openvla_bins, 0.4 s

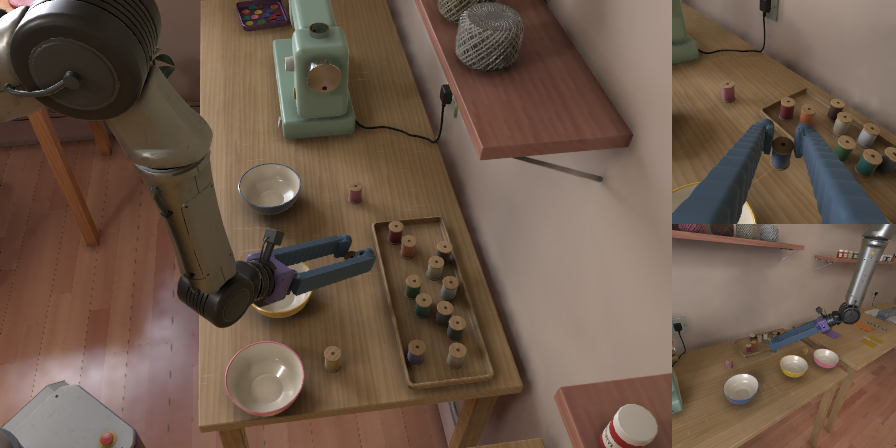R 32 60 1305, 52 -10 85, 78 47 -42, 31. Camera 1129, 1 -66 -75

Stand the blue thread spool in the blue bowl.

84 73 148 128 128 128 34
